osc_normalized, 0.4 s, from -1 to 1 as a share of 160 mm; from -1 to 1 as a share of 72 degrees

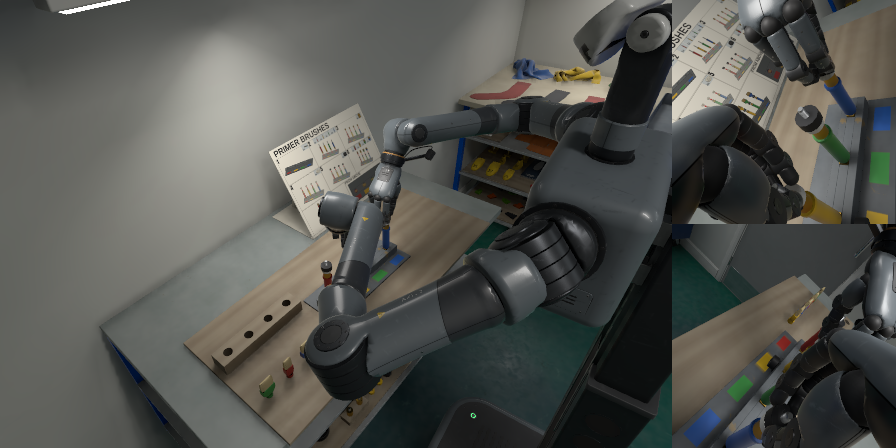R 490 -92 161, 0 -1 -100, -8 100 -1, 18, tips 17 29 123, 25 62 124, 6 65 124, -14 43 56. L 511 64 154, 0 1 -100, -57 82 0, 5, tips 19 -38 122, 25 -59 123, 6 -60 124, -14 -42 57. Camera 38 711 875, 48 -61 -63, -81 -58 -6

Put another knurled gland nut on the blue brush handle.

[-0.002, 0.013, 0.003, 0.002, -0.001, -0.611, 0.93, 0.000, 0.000, 0.000, 0.000, 0.000, 0.000, 0.000, 0.000, 0.000, 0.000, 0.000, 0.000, -0.006, 0.004, 0.000, -0.001, -0.002, -0.539, 0.88, 0.001, 0.002, 0.001, 0.000, 0.001, 0.006, 0.000, -0.008, 0.001, -0.001, 0.000, 0.007]
